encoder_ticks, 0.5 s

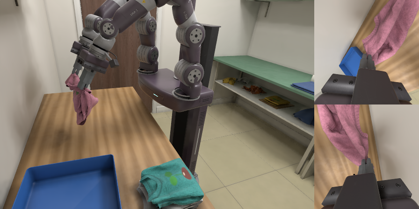R joints -18 8 8 110 -10 26 -52, 488 -66 1059, 48 7 -88, 87 -21 45, 3. L joints -13 6 10 110 -11 25 -54, 494 109 1058, 49 -3 -87, -85 -25 -47, 3. Torso joints 661. Base. Camera 606 799 1326, -48 -75 -45, -86 51 5
1840,2135,2139,3299,1930,2346,1452,3,1902,2114,2163,3303,1919,2334,1436,3,661,0,0,2048

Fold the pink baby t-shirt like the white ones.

1805,1949,2127,3426,1797,2364,1477,3,1819,1935,2149,3419,1789,2356,1480,5,661,0,0,2048
